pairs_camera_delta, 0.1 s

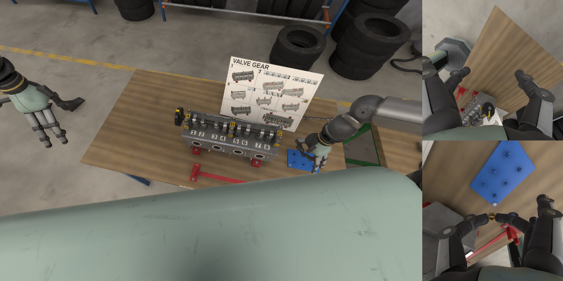R 406 60 715, -1 44 90, 56 75 -36, 9, tips 0 -15 129, 23 83 143, 0 11 130, -23 80 144. L -505 -75 552, -1 45 90, -29 -86 42, 83, tips 0 52 145, 23 -102 130, 0 -49 146, -23 -102 129. Base. Camera 777, 0 -44 -90

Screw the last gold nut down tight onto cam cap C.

R: position x=-22 y=-31 z=-24 rotation rx=-0.1 ry=-7.7 rz=-15.7 grip=-9 thumb thumb_x=+0 thumb_y=+4 thumb_z=-2 index index_x=+0 index_y=-3 index_z=+1 middle middle_x=+0 middle_y=-6 middle_z=-3 ring ring_x=+0 ring_y=-2 ring_z=+1 | L: position x=+0 y=+0 z=+0 grip=+1 thumb thumb_x=+0 thumb_y=+0 thumb_z=+0 index index_x=+0 index_y=+0 index_z=+0 middle middle_x=+0 middle_y=+0 middle_z=+0 ring ring_x=+0 ring_y=+1 ring_z=+1 | base forward=+0 left=+0 turn_left=+0.0
